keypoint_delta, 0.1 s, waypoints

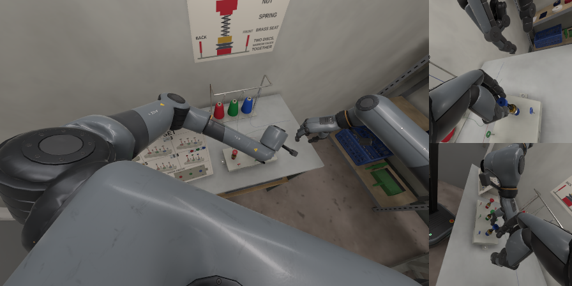R 386 541 307, 1 100 0, -96 1 28, 21, tips 17 21 123, 26 72 124, 6 44 75, -13 41 66. L 276 627 334, 1 100 0, -51 1 -86, 17, tips 17 -28 123, 25 -61 125, 6 -62 125, -14 -43 56. Base. Head 22 62. Camera 742, 0 88 47, 100 0 0

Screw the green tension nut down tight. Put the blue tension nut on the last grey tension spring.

R498500500t500500500i500500500m500500498r500500500 L499500501507500513493500489t501489498i500505498m500505498r500500500 B500500501
